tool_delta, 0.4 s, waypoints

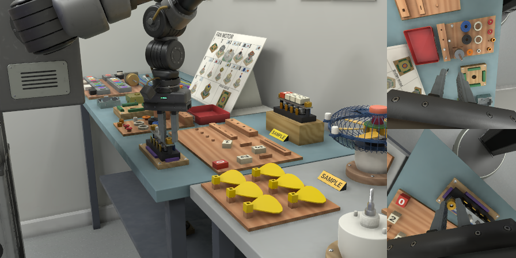R -73 349 1123, 0 100 0, -96 0 27, 19. L -95 201 1569, 0 100 0, -100 0 1, 24. Base. Camera 1274, -1 28 96, 100 3 0

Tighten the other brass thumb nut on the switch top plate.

R500500500500500500515 L500500500 B500500500
